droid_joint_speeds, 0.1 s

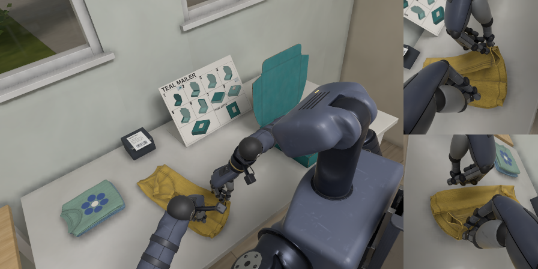R joints 64 35 -71 133 52 -81 47, 385 -14 85, -4 0 -100, 71 71 -3, 0, tips 15 40 125, 21 56 127, 2 53 126, -13 47 122, -28 49 109. L joints 54 51 -57 136 63 -75 25, 391 100 85, -4 1 -100, -63 78 3, 0, tips 13 -53 121, 23 -44 123, 2 -52 126, -12 -51 122, -28 -53 109. Torso joints 615. Base. Camera -72 425 902, 59 -50 -63, -72 -67 -14

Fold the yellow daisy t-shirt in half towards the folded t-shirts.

[0.00, 0.00, 0.00, 0.00, 0.00, 0.00, 0.00, 1.00, 0.000, 0.000, 0.000, 0.000, 0.000, 0.000, 0.000, 0.000, 0.000, 0.000, 0.000, 0.000, 0.000, 0.000, 0.000, 0.00, 0.00, 0.00, 0.00, 0.00, 0.00, 0.00, 1.00, -0.005, 0.055, 0.019, 0.012, -0.032, 0.004, -0.004, -0.016, 0.010, 0.000, 0.000, 0.000, 0.000, 0.000, 0.000, 0.000, 0.000, 0.000, 0.00]
